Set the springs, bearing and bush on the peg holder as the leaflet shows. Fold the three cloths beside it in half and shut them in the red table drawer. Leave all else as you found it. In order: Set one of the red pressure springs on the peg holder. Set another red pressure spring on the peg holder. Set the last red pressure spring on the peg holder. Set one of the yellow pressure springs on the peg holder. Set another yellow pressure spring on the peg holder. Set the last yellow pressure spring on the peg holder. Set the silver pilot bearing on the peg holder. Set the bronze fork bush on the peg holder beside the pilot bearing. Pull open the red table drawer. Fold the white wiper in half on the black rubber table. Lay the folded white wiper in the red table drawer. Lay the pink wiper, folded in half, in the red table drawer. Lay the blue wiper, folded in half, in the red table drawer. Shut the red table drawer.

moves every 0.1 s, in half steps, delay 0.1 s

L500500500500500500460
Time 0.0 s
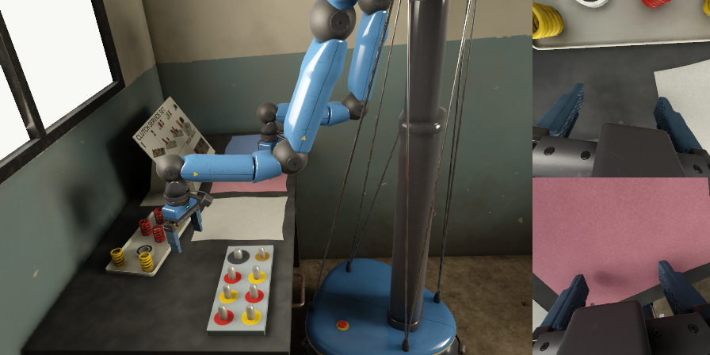C529 R489677596500600500545500589094e568624609 L426670490500600500545500589094e504620508

L499494502500498500500
L499488502500494500500
L497480505500488500500
L496472509500480500500
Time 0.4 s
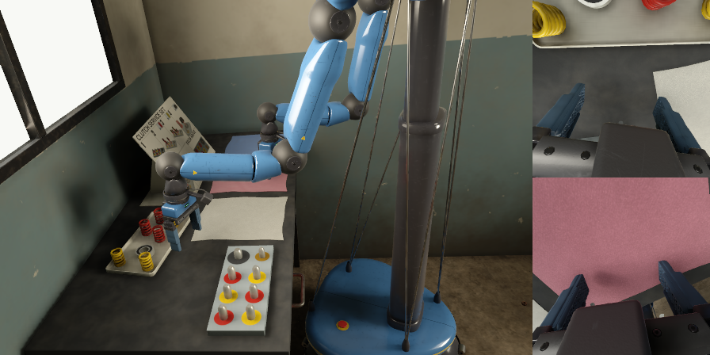C529 R489677596500600500545500589094e568624609 L426669491500600500542500591084e504619508

L490470518500476500500
L483476527500472500500
L479484537500470500500
L478490538500468500500
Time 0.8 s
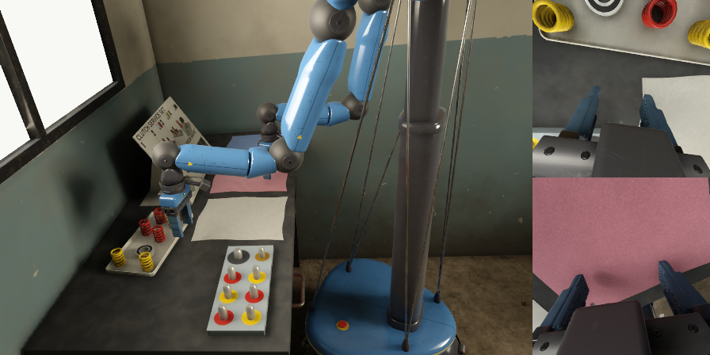C529 R489677596500600500545500589094e568624609 L423663495500600500523500597054e501619509

L479492537500472500500
L482494529500476500500
L488496521500482500500
L492496514502490501500
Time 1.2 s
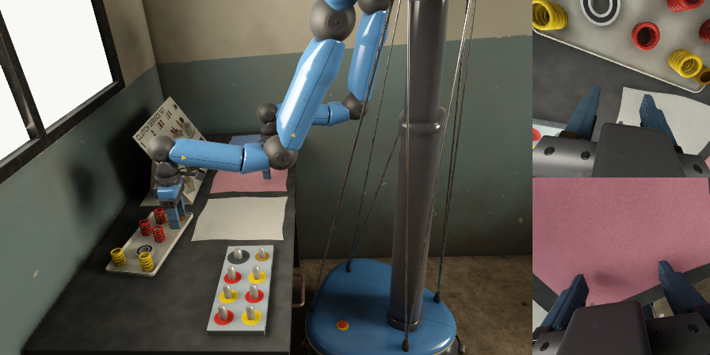C529 R489677596500600500545500589094e568624609 L419662503500600499503501600054e497617511

L497496508502496501500
L498498503500498500500
hold
hold
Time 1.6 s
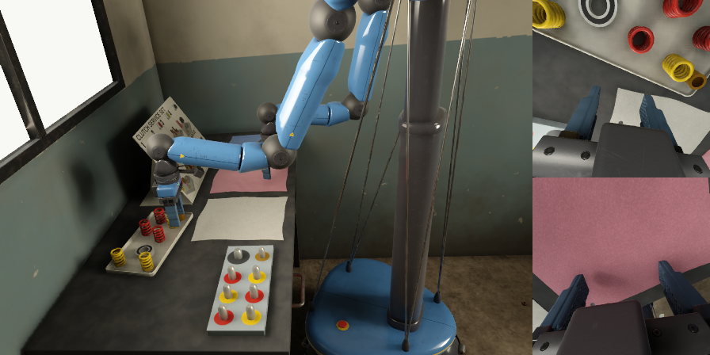C529 R489677596500600500545500589094e568624609 L418661504500600500499500600054e496617512

hold
B503501500
B509503500
B518505500
B525507500
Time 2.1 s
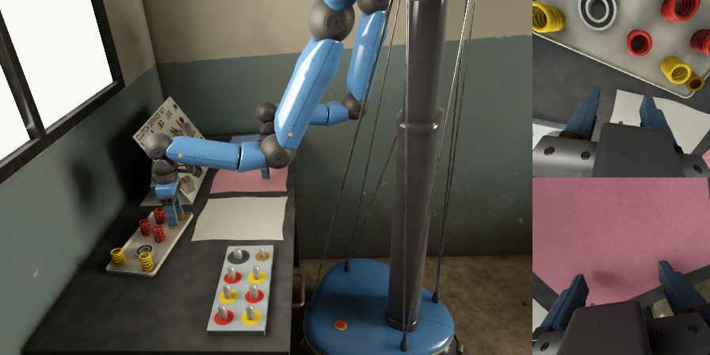C529 R487676596500600500545500589094e566624609 L416661505500600500499500600054e495617512

B528508500
B528508500
B524507500
B516504500
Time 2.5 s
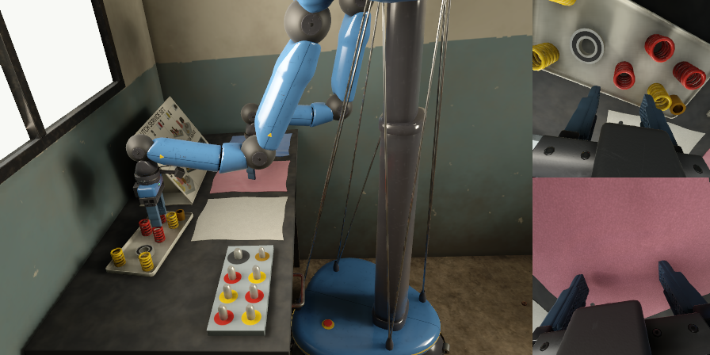C529 R473677599500600500545500589094e554624611 L402662507500600500499500600054e483617514

B506502500
L508494499
hold
hold
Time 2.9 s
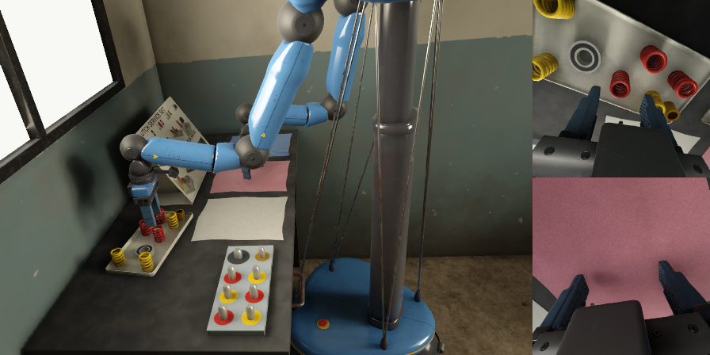C529 R471677599500600500545500589094e549624612 L400661508500600500499500600054e478617515

hold
hold
hold
hold
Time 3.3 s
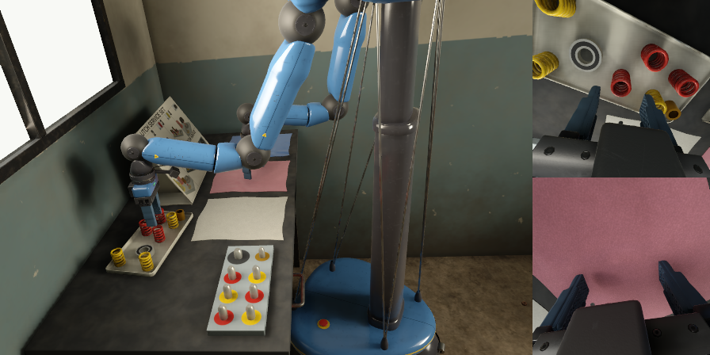C529 R471677599500600500545500589094e550624612 L400662507500600500499500600054e479617515

hold
hold
L500510500
L500524500
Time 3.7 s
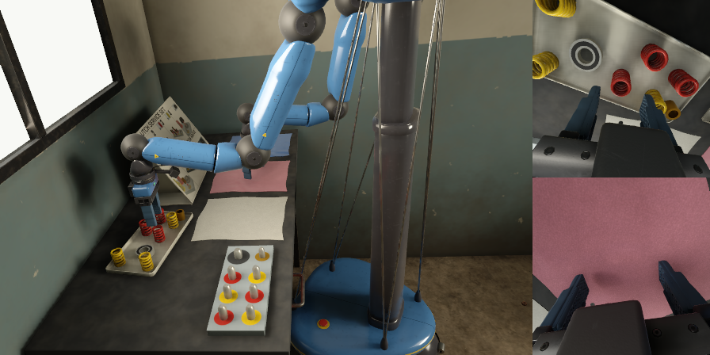C529 R471677599500600500545500589094e550624612 L400661507500600500499500600054e479617515

L501538498
L501548498
L501550498
L503546500
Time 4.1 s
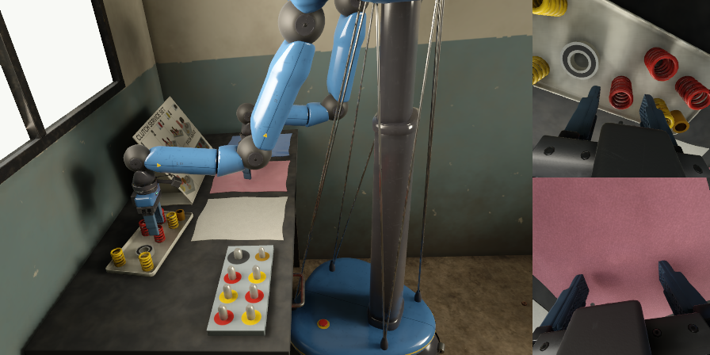C529 R471677599500600500545500589094e550624612 L400671507500600500499500600054e480617515

L503534500
L500520500
L500510500
hold
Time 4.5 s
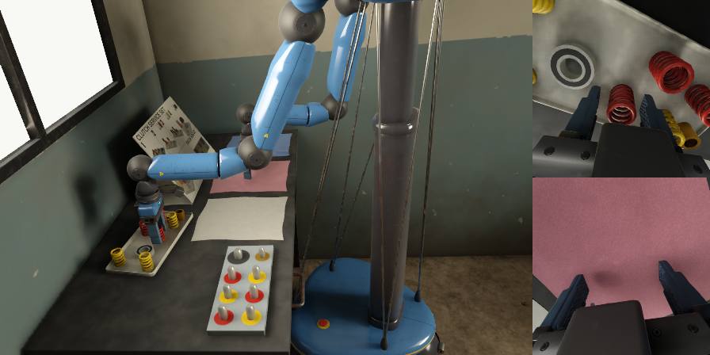C529 R471677599500600500545500589094e550624612 L400677507500600500499500600054e480617515

hold
hold
L500498500500500500494
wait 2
L500500500
L500500500500500500494
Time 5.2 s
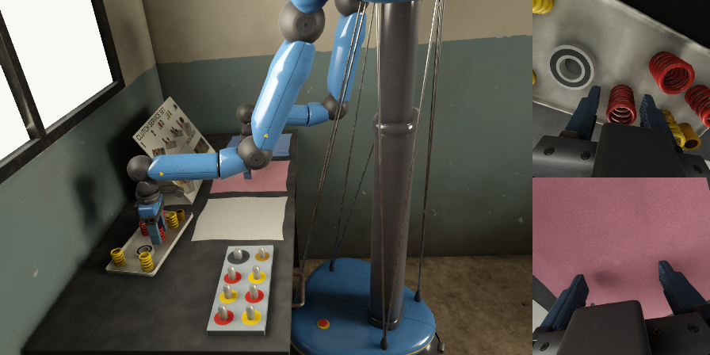C529 R471677599500600500545500589094e550624612 L400678507500600500499500600050e480617515

L500500500500500500494
L500500500500500500494
L500500500500500500494
L500498500500500500494
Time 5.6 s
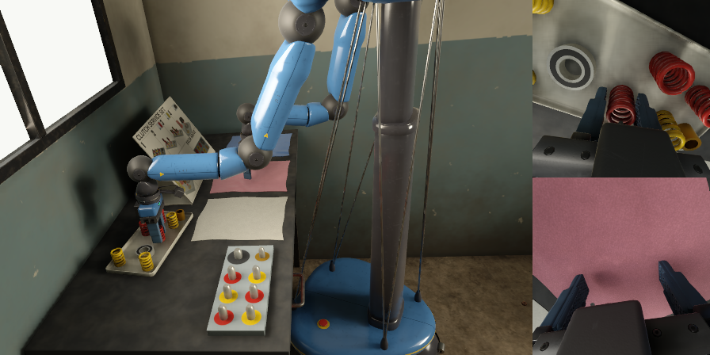C529 R471677599500600500545500589094e550624612 L400678507500600500499500600038e480617515

L500498500500500500494
L500500500500500500494
hold
hold
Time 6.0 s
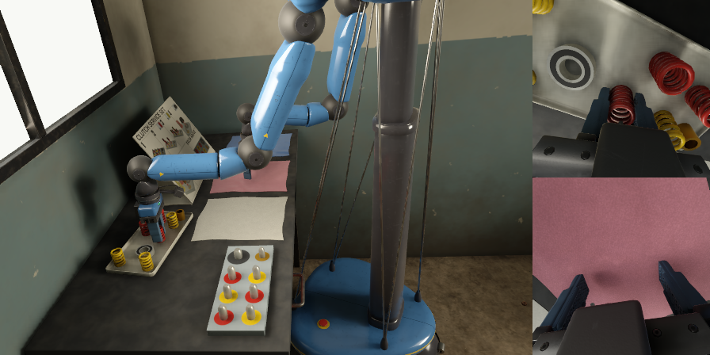C529 R471677599500600500545500589094e550624612 L400678507500600500499500600031e480617515

L502500501500500500494
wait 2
L500486500
L500472500
L500454500
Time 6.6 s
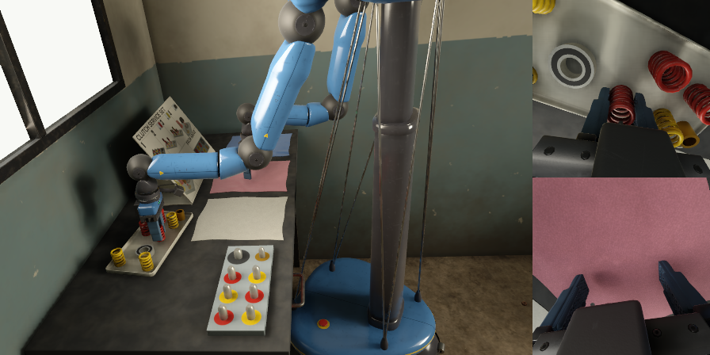C529 R471677599500600500545500589094e550624612 L400676507500600500499500600031e480617515

L501440498
L509436491
L521440480
L541464463
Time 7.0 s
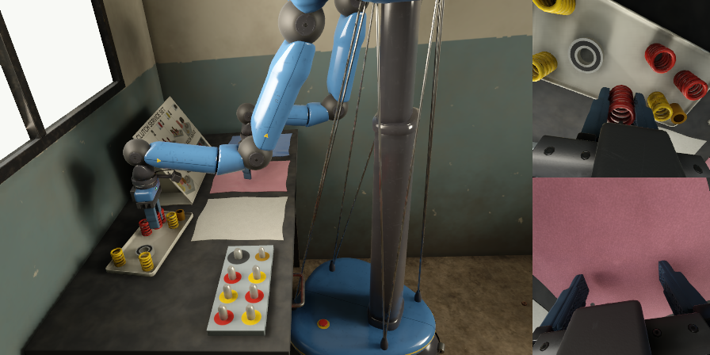C529 R471677599500600500545500589094e550624612 L402663506500600500499500600031e480617515

L557488447500502500500
L564498440
L565498438500502500500
L565500438500504500500
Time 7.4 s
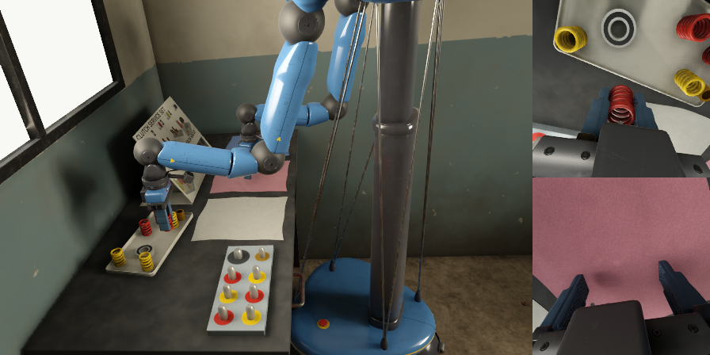C529 R471677599500600500545500589094e550624612 L414660494499600500500500600031e489620512

L567500439
L567500439500502497500
L565500438500502497500
L565500438498502499500
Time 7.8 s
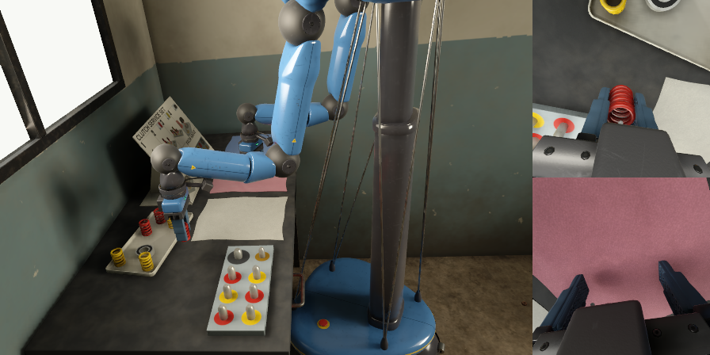C529 R471677599500600500545500589094e550624612 L429660481500600501503499600031e498623511

L565500438498504499500
L567500439
L564498440500502500500
L564498440
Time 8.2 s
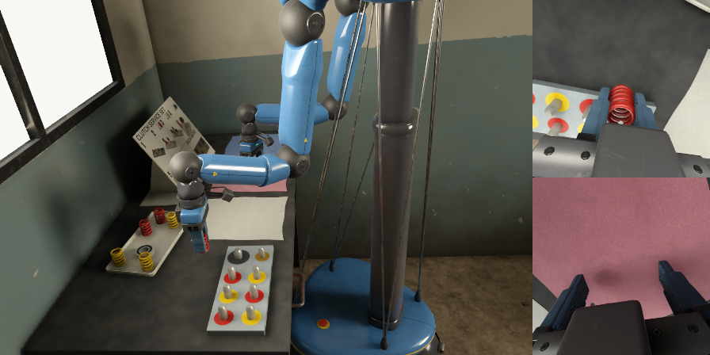C529 R471677599500600500545500589094e550624612 L443660467500600501505499600031e505624510

L565500438498502499500
L565500438498504499500
L565500438
L565500438
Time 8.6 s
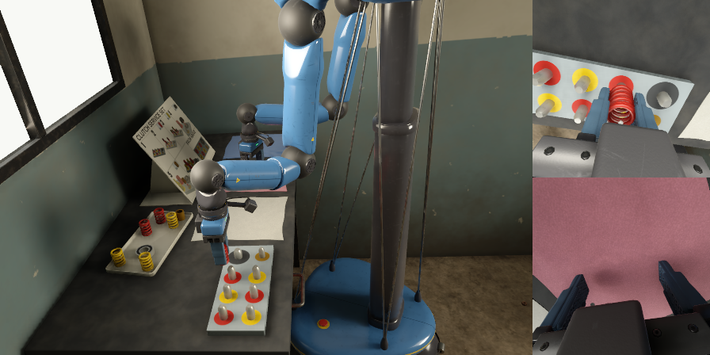C529 R471677599500600500545500589094e550624612 L458660453500600501507499600031e509625510

L563502441498502499500
L554504450
L545506460
L532506471500500500500
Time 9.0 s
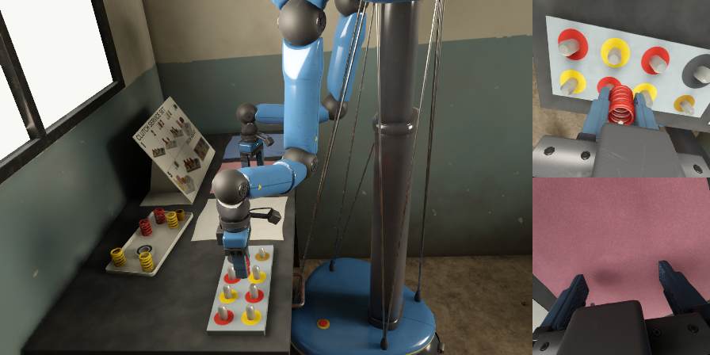C529 R471677599500600500545500589094e550624612 L471661441500600500508500600031e510624507

L520504482
hold
L503500500
hold
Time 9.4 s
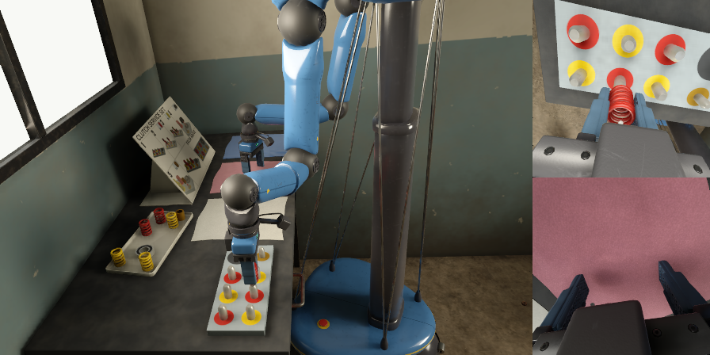C529 R471677599500600500545500589094e550624612 L475662438500600500508500600031e511624506

L500498500
hold
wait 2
L500502500
L501504498
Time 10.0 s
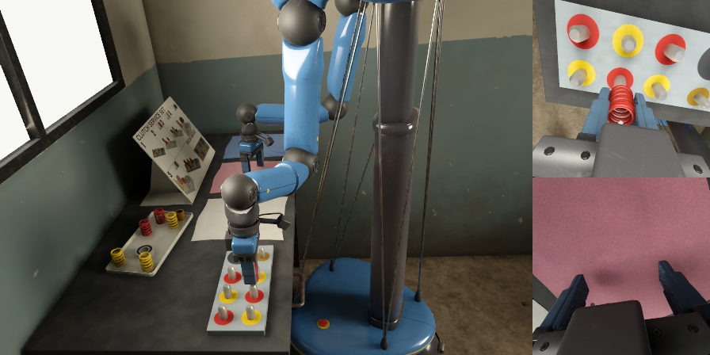C529 R471677599500600500545500589094e550624612 L475662438500600500508500600031e511624506

L501508498
L501510498
L501510498498500499500
L500510500
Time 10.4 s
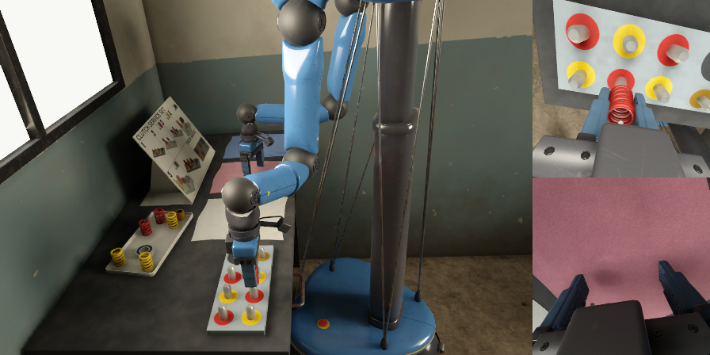C529 R471677599500600500545500589094e550624612 L475664438500600500508500600031e511624506

L499510502
L500510500
L500510500
L502510501
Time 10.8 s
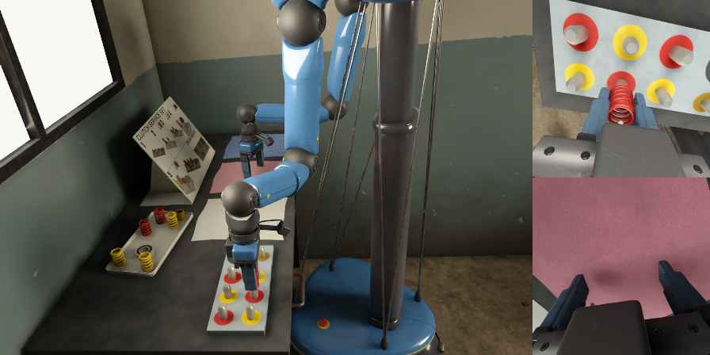C529 R471677599500600500545500589094e550624612 L475667438500600500508500600031e511624507

L502510501
L500510500
L500510500
L500510500
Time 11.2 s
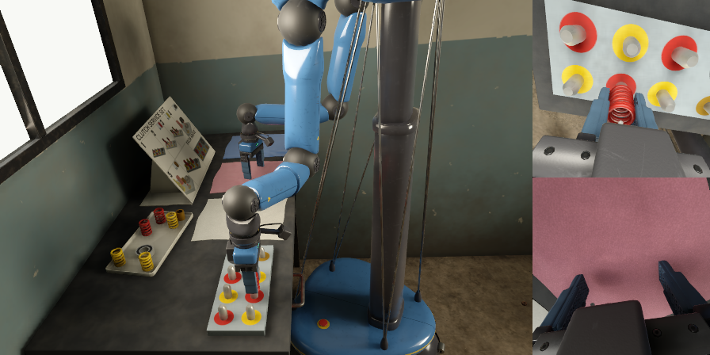C529 R471677599500600500545500589094e550624612 L475669438500600500508500600031e511625507

L500510500
L500510500
L500510500
L502510501
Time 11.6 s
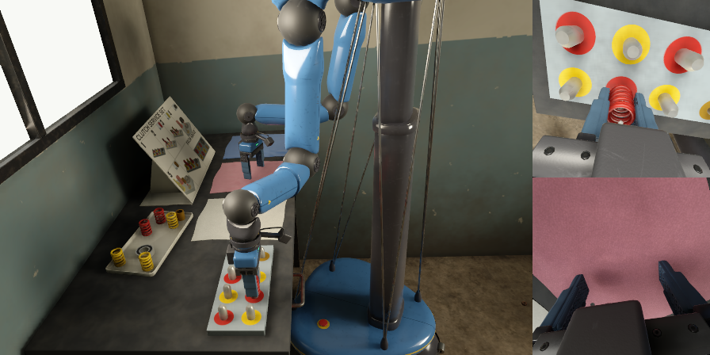C529 R471677599500600500545500589094e550624612 L475672438500600500508500600031e512625508

L502510501
L500510500
L500510500
L500508500
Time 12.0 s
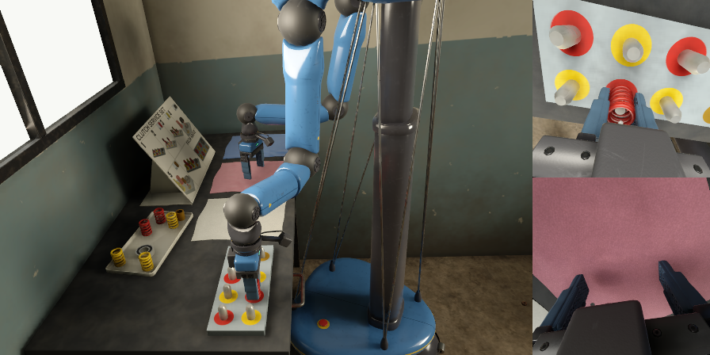C529 R471677599500600500545500589094e550624612 L475674438500600500508500600031e512625508

L500508500
L500500500
hold
hold
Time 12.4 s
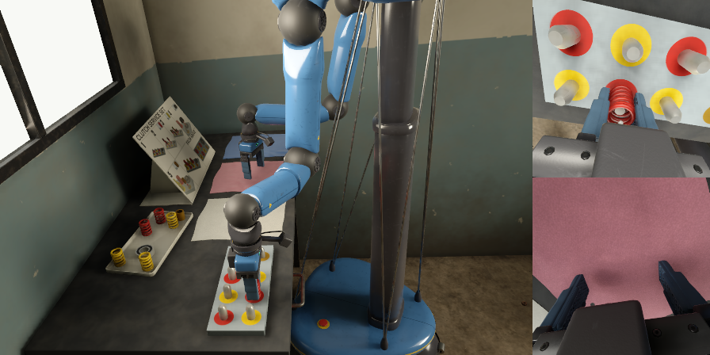C529 R471677599500600500545500589094e550624612 L475674438500600500508500600031e512625508

hold
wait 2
L500500500500500500521
hold
hold
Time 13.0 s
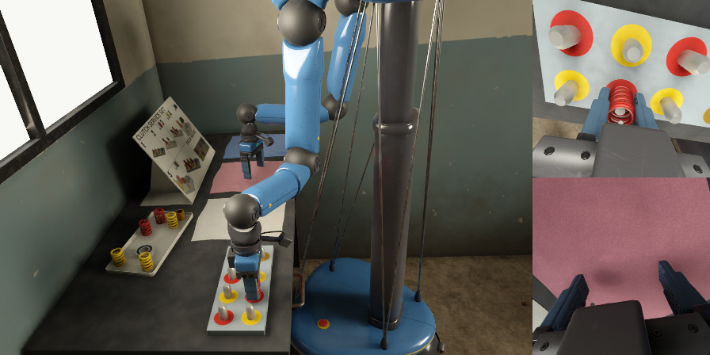C529 R471677599500600500545500589094e550624612 L475674438500600500508500600031e512625508

hold
hold
hold
hold
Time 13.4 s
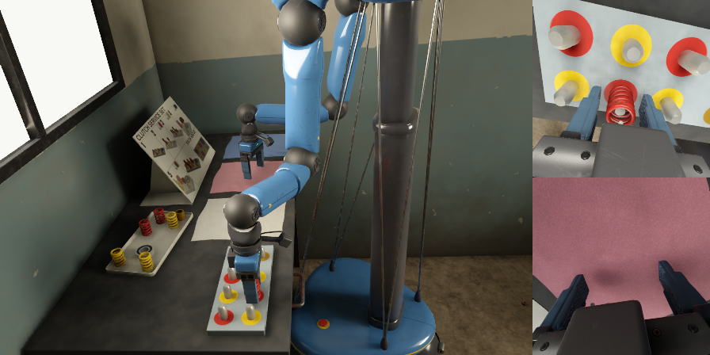C529 R471677599500600500545500589094e550624612 L475674438500600500508500600052e512625508

hold
L500486500
L500472500
L500456500
L498446503502500501500
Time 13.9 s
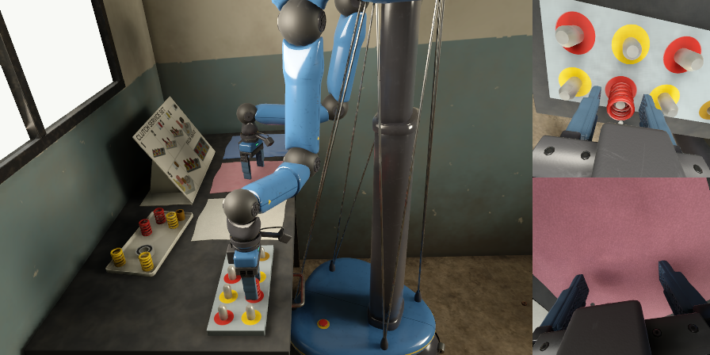C529 R471677599500600500545500589094e550624612 L475670438500600500508500600052e512625508

L483452520
L467466540
L454484556
L447496565500498500500
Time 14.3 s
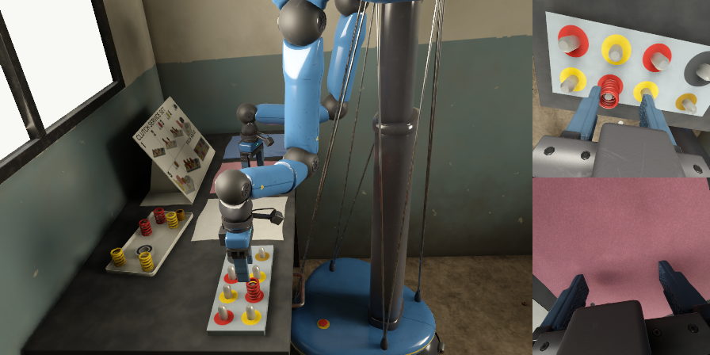C529 R471677599500600500545500589094e550624612 L470661444500600500508500600052e511625508

L442500569
L443500568502498501500
L443500568502498501500
L443498568502498501500
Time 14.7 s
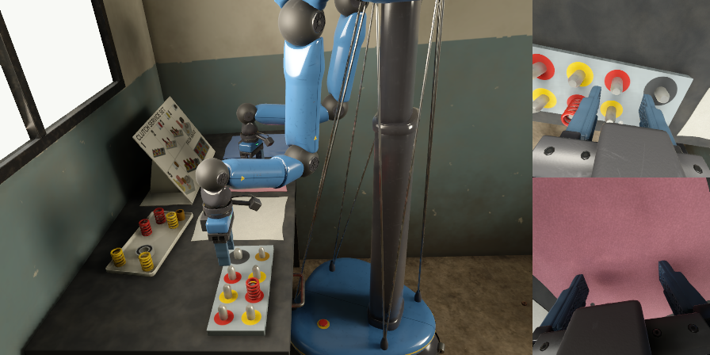C529 R471677599500600500545500589094e550624612 L457661459500600500507500600052e512625512

L443498568500498500500
L443500568500498500500
L443500568502498501500
L443500568502498501500
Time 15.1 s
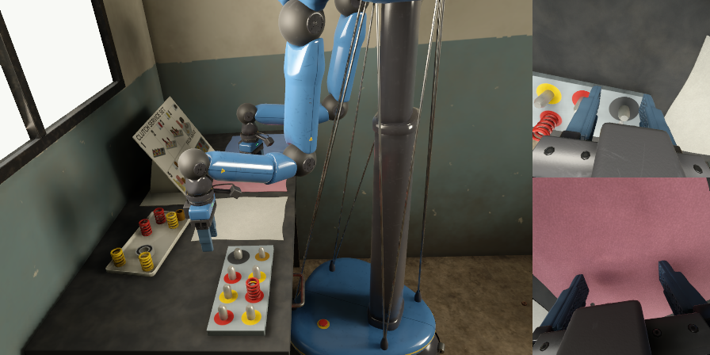C529 R471677599500600500545500589094e550624612 L445661474501600500505500600052e510625514

L443500568502498501500
L443500568502498501500
L441498566500498503500
L443498568502498501500
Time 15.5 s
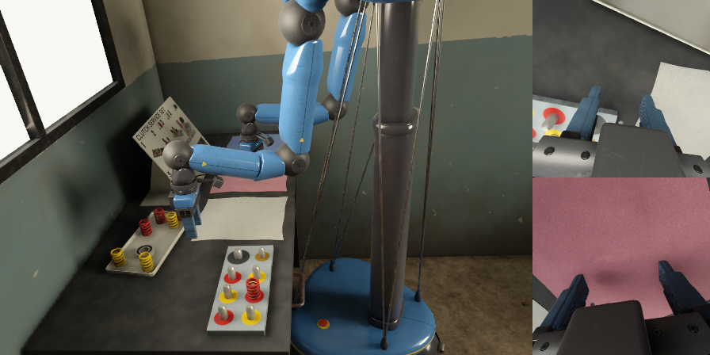C529 R471677599500600500545500589094e550624612 L432661489500600500503500600052e505624514

L443498568502498501500
L443500568500498500500
L443500568500498500500
L443498568502498501500
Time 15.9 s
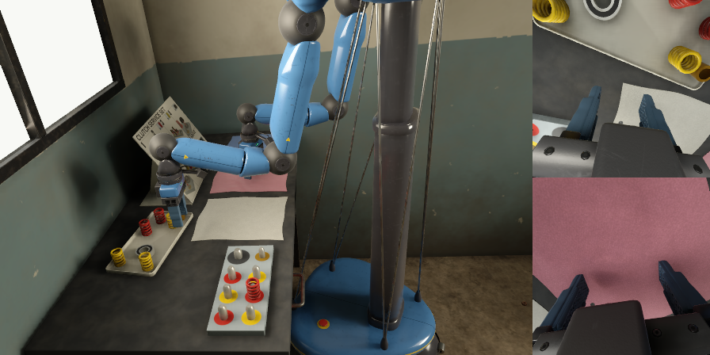C529 R471677599500600500545500589094e550624612 L419661504500600500502500600052e497623515

L443498568502498501500
L443498568
L445500569502498501500
L446500567
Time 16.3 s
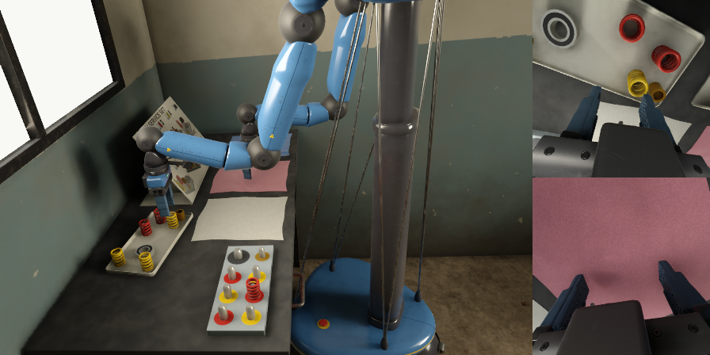C529 R471677599500600500545500589094e550624612 L406660520500600500500500600052e486620518

L454506556500498500500
L463512542
L475512529
L486508517
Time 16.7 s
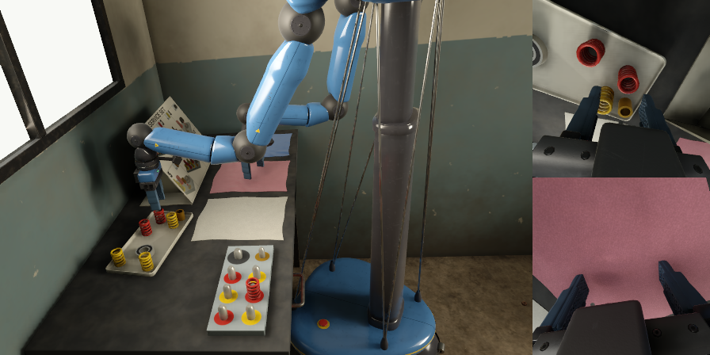C529 R471677599500600500545500589094e550624612 L397663531500600500499500600052e476615522

L494504508
hold
hold
hold
L501508498
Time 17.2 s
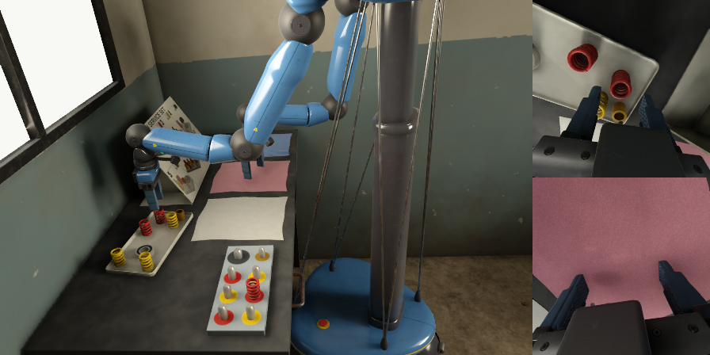C529 R471677599500600500545500589094e550624612 L396663533500600500499500600052e474614523

L501520498
L500534500
L500542500
L500544500
